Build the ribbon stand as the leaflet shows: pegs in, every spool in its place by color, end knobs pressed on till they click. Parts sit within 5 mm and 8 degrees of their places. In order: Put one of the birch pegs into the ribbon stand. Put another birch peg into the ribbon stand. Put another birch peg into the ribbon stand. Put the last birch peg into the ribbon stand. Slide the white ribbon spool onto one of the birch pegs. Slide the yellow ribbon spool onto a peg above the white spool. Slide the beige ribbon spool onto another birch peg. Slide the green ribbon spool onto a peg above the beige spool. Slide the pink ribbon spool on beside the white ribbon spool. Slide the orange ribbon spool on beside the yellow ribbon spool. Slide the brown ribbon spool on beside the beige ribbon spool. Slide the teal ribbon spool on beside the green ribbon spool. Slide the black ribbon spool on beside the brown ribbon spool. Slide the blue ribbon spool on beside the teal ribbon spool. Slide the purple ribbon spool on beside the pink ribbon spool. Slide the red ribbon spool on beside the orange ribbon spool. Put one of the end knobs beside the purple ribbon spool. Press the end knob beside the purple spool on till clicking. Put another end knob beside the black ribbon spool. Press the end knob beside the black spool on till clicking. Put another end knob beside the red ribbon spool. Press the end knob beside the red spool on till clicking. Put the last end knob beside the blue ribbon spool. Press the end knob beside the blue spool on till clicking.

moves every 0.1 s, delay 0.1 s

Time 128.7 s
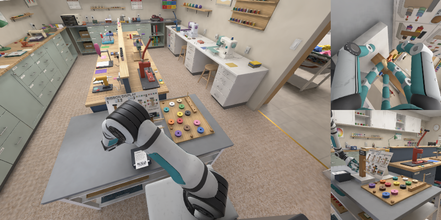C545 R452685376548557566564425518056t500447647i550483647m507508647r474536647l488496649e474565306

Rm502502500l497499500
hold
Rm501503500
Rm501503500
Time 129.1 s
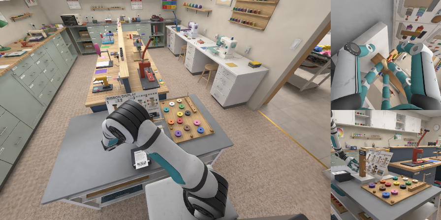C545 R452685376548557566564425518057t500447647i550483647m508509647r474536647l486495648e474565306

Rm501503500l498499500
Rl497499500
Rm502503500
Rl497499500
Rm502503500
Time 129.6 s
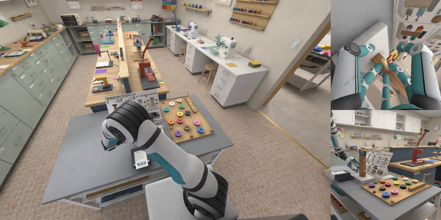C545 R452685376548557566564425518060t500447647i550483647m509513647r474536647l483494648e474565306

hold
Rl500500499
Rl500500499
R500498498l501500499
R496495493
R491490489
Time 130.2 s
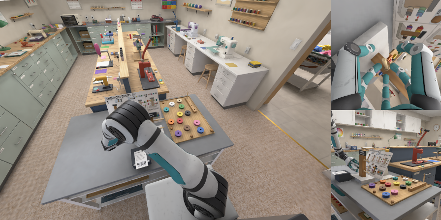C545 R451684375548558566564425518062t500447647i550483647m511515647r474536647l482494647e474565306

R487485489500501501500
R485481494501502503500
R483475509502504506500
R482470524504507509500
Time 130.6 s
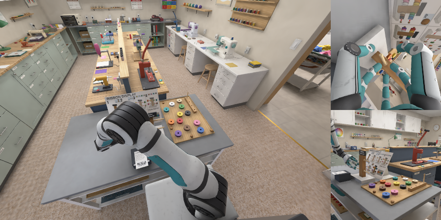C545 R446679372548558566566427517062t500447647i550483647m511515647r474536647l482494647e474563303

R485471538505508511500
R490475546505508513500
R498476549505508513500
R505475548505509512500
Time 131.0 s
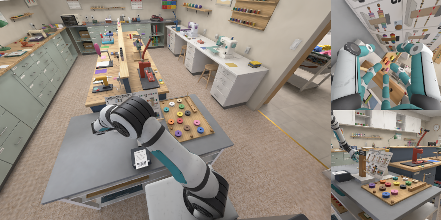C545 R439666390545562564580439502062t500447647i550483647m511515647r474536647l482494647e477562308

R513472545505509511500
R520470542505509510500
R525469538505509510500
R528469536505510510500
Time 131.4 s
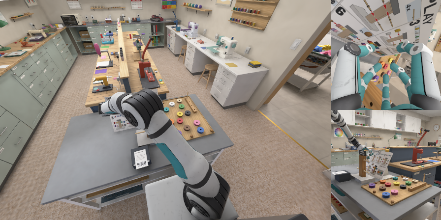C545 R445654409544565562587453486062t500447647i550483647m511515647r474536647l482494647e484561314

R531468534505510510500
R534469532504509509500
R536469531504509509500
R537471530505510509500
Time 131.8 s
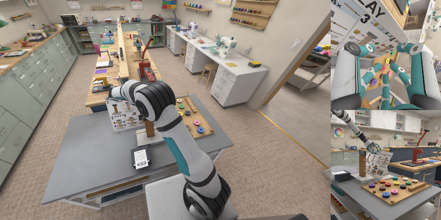C545 R458641424543568559590468471062t500447647i550483647m511515647r474536647l482494647e493556318

R539474530505510509500
R541477530505510509500
R543483531505510510500
R544490532505510510500
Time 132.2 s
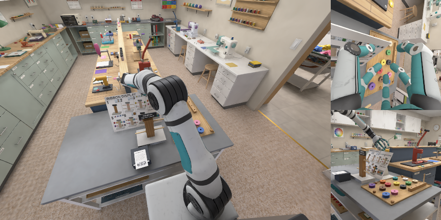C545 R475631438543570558588483455062t500447647i550483647m511515647r474536647l482494647e502553322

R544497532505510510500
R544505532505510510500
R544512531505509510500
R544517529505509509500
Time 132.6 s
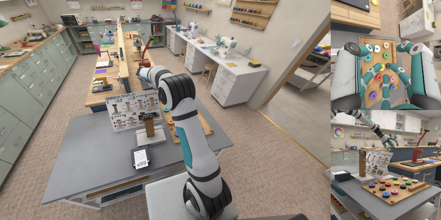C545 R494631453541572556581500441062t500447647i550483647m511515647r474536647l482494647e509555328

R543522527505509509500
R541524527506509510500
R540527525506509510500
R540528524505509510500
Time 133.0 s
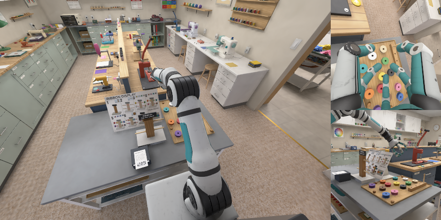C545 R512642465538574556571516431062t500447647i550483647m511515647r474536647l482494647e516561336

R539530524505508510500
R539531523506508510500
R539532521507508510500
R539533521507508510500
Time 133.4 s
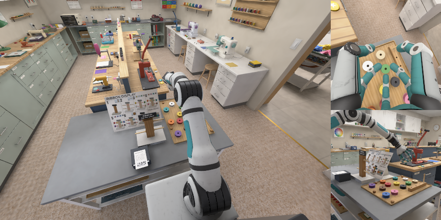C545 R529656475534575557557531424062t500447647i550483647m511515647r474536647l482494647e523570345

R538533520507508510500
R538533518507508510500
R536532516507508510500
R533529513507507509500
